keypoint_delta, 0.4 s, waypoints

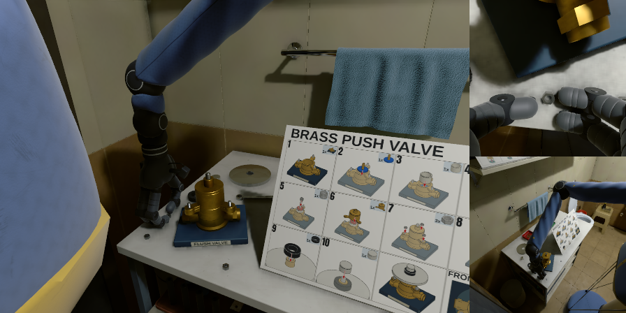R -204 473 669, 0 100 -1, -39 -1 -92, 21, tips 0 -22 158, 15 21 160, -15 21 160. Camera 1276, -2 42 91, 100 4 0

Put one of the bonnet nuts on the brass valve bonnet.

R500499500496500490506501512t500506500i500494500m500493500
